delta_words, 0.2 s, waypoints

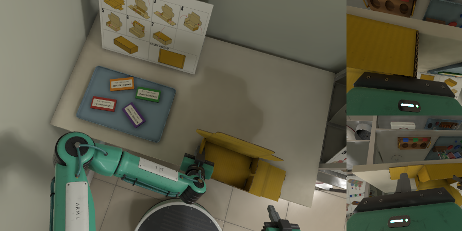R 358 919 -140, 1 77 64, -100 -4 7, 0. L 113 950 75, 23 72 65, -95 1 33, 10. Base. Camera 1798, 1 98 22, 100 -1 0

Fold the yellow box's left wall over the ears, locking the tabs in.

R right 9 down 35 near 11 tipaway 8 cw 10 tipleft 5 L down 4 away 2 tipaway 2 close 3 B500500500
